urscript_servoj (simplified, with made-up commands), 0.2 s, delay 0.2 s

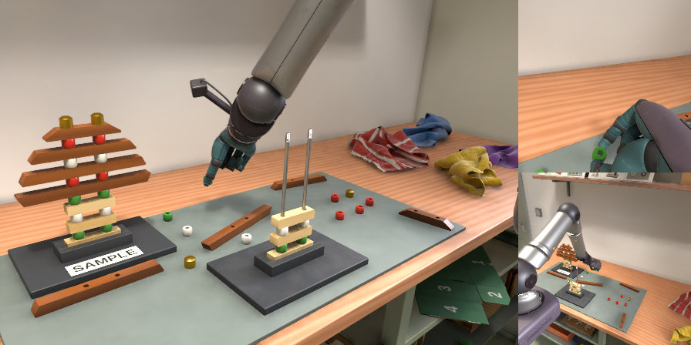R joints -5 64 7 84 60 -23 -9, 708 81 93, 30 31 -90, 72 -69 0, 5, tips 15 33 124, 15 62 125, 7 44 67, -10 41 60, -21 40 54. Torso joints 852. Base. Camera 29 537 394, 71 -62 -33, -64 -77 4
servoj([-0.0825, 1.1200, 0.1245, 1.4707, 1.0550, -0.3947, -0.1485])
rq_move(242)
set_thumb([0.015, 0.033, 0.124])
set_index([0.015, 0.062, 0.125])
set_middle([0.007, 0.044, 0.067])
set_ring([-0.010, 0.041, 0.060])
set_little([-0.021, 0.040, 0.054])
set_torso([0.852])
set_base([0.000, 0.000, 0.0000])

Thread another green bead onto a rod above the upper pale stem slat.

servoj([-0.2168, 0.8739, 0.1597, 1.6762, 1.6098, -0.6927, -0.2663])
rq_move(255)
set_thumb([0.017, 0.043, 0.121])
set_index([0.017, 0.052, 0.122])
set_middle([0.007, 0.044, 0.063])
set_ring([-0.010, 0.043, 0.057])
set_little([-0.022, 0.042, 0.051])
set_base([0.000, 0.000, -0.0001])
